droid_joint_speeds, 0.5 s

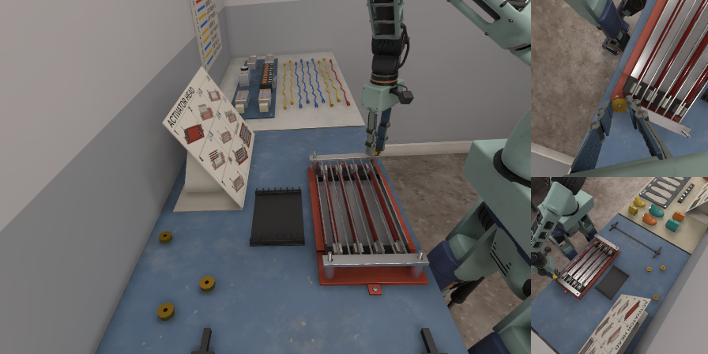R joints 17 49 -57 124 62 46 114, 206 -348 86, 0 2 -100, 76 65 1, 31. Torso joints 403. Base. Camera 451 459 564, 8 -82 -57, -100 -4 -8

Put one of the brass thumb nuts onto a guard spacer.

[-0.13, 0.17, -0.20, 0.00, 0.18, 0.19, 1.27, 0.85, -0.002, 0.000, 0.000, 0.000]
